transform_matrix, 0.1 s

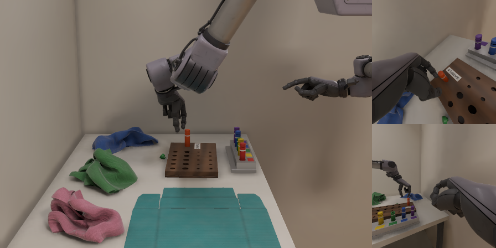R 532 39 175, -15 77 -62, 64 56 53, 0, tips 32 78 94, 26 110 122, 5 40 64, -11 38 59, -27 36 54. L 504 438 95, -6 -10 -99, -97 26 3, 15, tips 15 -25 124, 22 -68 126, 5 -43 74, -11 -40 66, -27 -38 59. Base. Camera -1130 428 533, 97 -1 -25, -1 -100 0
right matrix: -0.753 0.640 -0.152 0.532 0.319 0.558 0.766 0.039 0.575 0.528 -0.625 0.175; gripper: 0.000; thumb: 0.032 0.078 0.094; index: 0.026 0.110 0.122; middle: 0.005 0.040 0.064; ring: -0.011 0.038 0.059; little: -0.027 0.036 0.054
left matrix: -0.255 -0.965 -0.062 0.504 -0.961 0.260 -0.097 0.438 0.110 0.034 -0.993 0.095; gripper: 0.015; thumb: 0.015 -0.025 0.124; index: 0.022 -0.068 0.126; middle: 0.005 -0.043 0.074; ring: -0.011 -0.040 0.066; little: -0.027 -0.038 0.059
base: 0.000 0.000 0.000

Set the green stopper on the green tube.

right matrix: -0.753 0.640 -0.152 0.532 0.320 0.558 0.765 0.039 0.575 0.528 -0.625 0.175; index: 0.026 0.110 0.121; ring: -0.011 0.037 0.059; little: -0.027 0.037 0.054
left matrix: -0.163 -0.977 -0.136 0.474 -0.953 0.192 -0.236 0.472 0.257 0.091 -0.962 0.078; gripper: 0.016; index: 0.022 -0.068 0.125; ring: -0.012 -0.040 0.066
